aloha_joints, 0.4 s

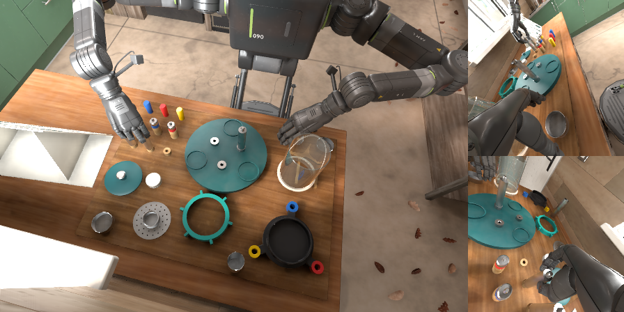R joints 120 73 -112 102 109 -53 -22, 494 -322 114, 0 0 -100, 70 71 0, 18, tips 15 29 124, 24 62 125, 7 63 125, -10 41 66, -21 39 59. L joints 80 67 -75 134 85 -57 -1, 356 145 63, 0 0 -100, -39 92 0, 96, tips 15 12 123, 21 -106 124, 4 -106 125, -13 -107 122, -28 -104 102. Torso joints 206. Base. Camera 828 25 755, -44 -8 -89, -21 98 1
[1.400, 1.164, -1.314, 2.342, 1.478, -0.993, -0.010, 1.00, 0.015, 0.012, 0.123, 0.021, -0.106, 0.124, 0.004, -0.106, 0.125, -0.013, -0.107, 0.122, -0.028, -0.104, 0.102, 2.091, 1.277, -1.948, 1.788, 1.908, -0.933, -0.385, 0.19, 0.015, 0.029, 0.124, 0.024, 0.062, 0.125, 0.007, 0.063, 0.125, -0.010, 0.041, 0.066, -0.021, 0.039, 0.059, 0.206, 0.000, 0.000, 0.000]

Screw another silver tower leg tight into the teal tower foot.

[1.403, 1.165, -1.312, 2.343, 1.481, -0.994, -0.010, 1.00, 0.015, 0.012, 0.123, 0.021, -0.106, 0.124, 0.004, -0.106, 0.125, -0.013, -0.107, 0.122, -0.028, -0.104, 0.102, 2.158, 1.186, -1.906, 1.681, 2.107, -1.097, -0.615, 0.02, 0.016, 0.041, 0.121, 0.023, 0.057, 0.124, 0.006, 0.058, 0.123, -0.010, 0.041, 0.062, -0.020, 0.040, 0.055, 0.205, 0.000, 0.000, 0.000]
